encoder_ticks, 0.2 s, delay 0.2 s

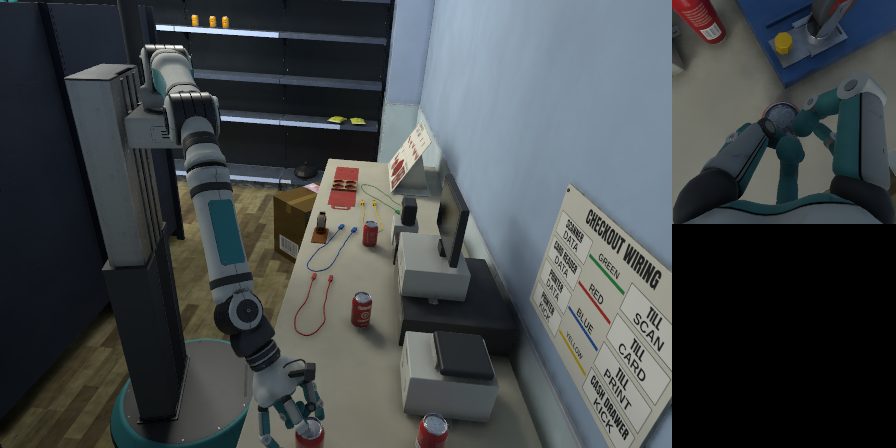R joints 73 92 47 74 19 47, 372 -731 79, 47 -44 -77, -85 -1 -52, 47, tips 0 23 110, 25 -8 108, 29 39 147, 16 -16 83, -46 -15 147. Torso joints 981. Base. Camera 306 -1207 760, 17 87 -46, 98 -16 5
2875,3090,2582,2894,2268,2583,47,0,23,110,25,-8,108,29,39,147,16,-16,83,-46,-15,147,981,0,0,2048

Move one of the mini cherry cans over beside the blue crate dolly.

2882,2976,2736,2974,2268,2494,53,0,32,90,25,-9,109,30,40,147,13,-17,93,-46,-15,146,981,0,0,2048
